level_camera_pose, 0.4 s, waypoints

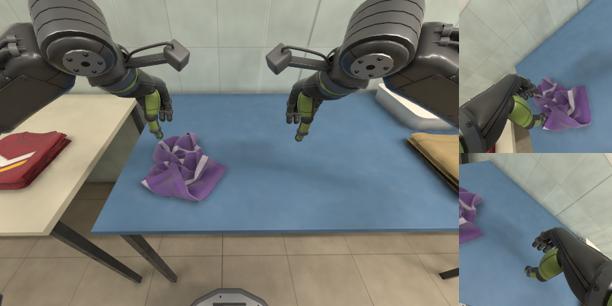R 149 250 334, 1 100 -1, 1 1 100, 47, tips 15 16 124, 21 78 126, 4 78 126, -13 78 122, -28 80 109. L -149 247 337, 1 100 0, 0 0 -100, 47, tips 15 -16 124, 21 -78 125, 4 -78 125, -12 -78 121, -28 -80 110. Base. Head 0 45. Camera 1249, 0 71 71, 100 0 0
R537563333501600499501501600047t500500500i500500500m500500500r500500500l500500500 L463562334501600500500500400047t500500500i500500500m500500500r500500500l500500500 B500500500 E500500

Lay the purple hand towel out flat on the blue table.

R537563333500600499501501600047 Li500500499 B507559500
